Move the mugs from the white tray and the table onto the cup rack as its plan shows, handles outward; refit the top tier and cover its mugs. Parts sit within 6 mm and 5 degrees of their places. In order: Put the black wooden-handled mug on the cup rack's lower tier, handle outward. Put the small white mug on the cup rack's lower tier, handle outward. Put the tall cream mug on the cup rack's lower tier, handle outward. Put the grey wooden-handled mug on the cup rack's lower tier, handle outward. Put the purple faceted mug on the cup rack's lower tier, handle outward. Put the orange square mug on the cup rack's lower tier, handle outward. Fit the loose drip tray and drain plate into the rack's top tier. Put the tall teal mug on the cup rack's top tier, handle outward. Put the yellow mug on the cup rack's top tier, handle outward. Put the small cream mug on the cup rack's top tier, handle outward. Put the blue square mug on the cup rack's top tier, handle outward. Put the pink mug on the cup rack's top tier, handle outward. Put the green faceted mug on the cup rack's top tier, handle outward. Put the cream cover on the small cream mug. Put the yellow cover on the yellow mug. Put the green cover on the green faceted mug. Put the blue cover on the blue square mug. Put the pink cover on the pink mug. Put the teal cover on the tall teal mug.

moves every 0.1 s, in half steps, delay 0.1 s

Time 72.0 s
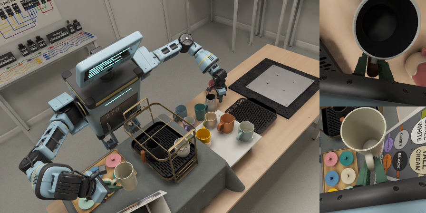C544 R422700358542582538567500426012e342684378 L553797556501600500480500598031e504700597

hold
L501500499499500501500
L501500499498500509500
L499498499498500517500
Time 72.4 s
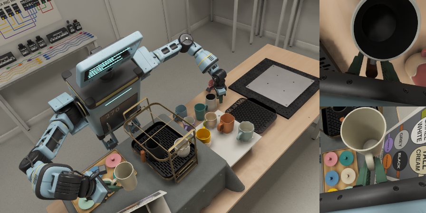C544 R422700358542582538567500426012e342684378 L553797556501600500480500598039e503700598

L497498500496500529500
L496498499494500537500
L496498499491500540500
L494498498490500542500
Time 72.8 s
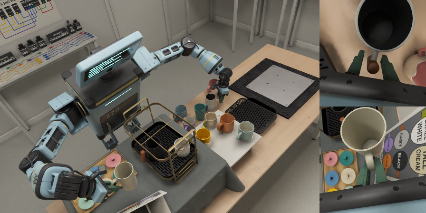C544 R422700358542582538567500426012e342684378 L553797556478597496480500598039e506704593

L491498498493500542500
L491498498494502540500
L494496498493500532500
L496498499494500522461
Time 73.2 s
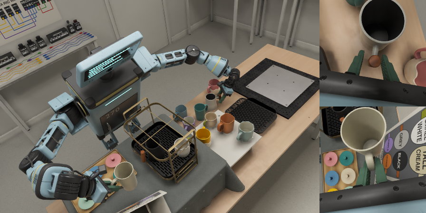C544 R422700358542583538567500426012e342684378 L551796556450586490481500598039e512714582

L497498500498500511500
hold
hold
hold
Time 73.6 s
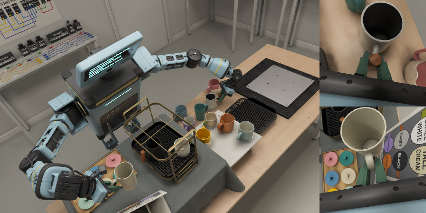C544 R422700358542582538567500426012e342684378 L551796555444582488480501598018e514718577

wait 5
L502502504
hold
hold
hold
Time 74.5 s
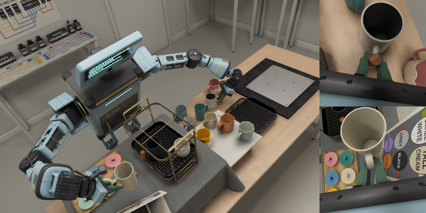C544 R422700358542582538567500426012e342684378 L551796556444582488480500598018e514718576

R506508505 L500496500
R515522513 L500486500
R528542525 L500464500
R537560533 L500442500
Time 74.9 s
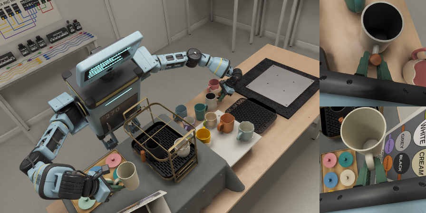C544 R425703360542583538567500426012e341685378 L551794556444582488480500598018e513717578

R542568540 L497418497
R541562539 L493404493500498500500
R531548528 L481396486500492500500
R519530517 L465396477500484503500
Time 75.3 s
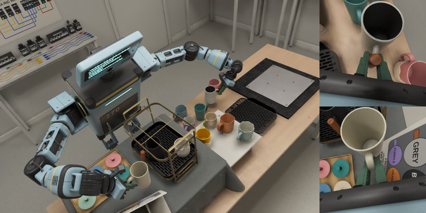C544 R433717368541583538567500426012e343692377 L550775555445583488479500598018e511708585

R508514509 L446398465499478504500
L435402453497476503500
L433412440499476501500
L436422427499476501500
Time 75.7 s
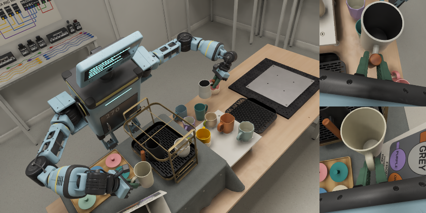C544 R435720370542582538567500426012e343693377 L538754547447583479464500593018e504698597

L444436413497478503500
L451446398497482503500
L455454385499486501500
L457460379499488501500
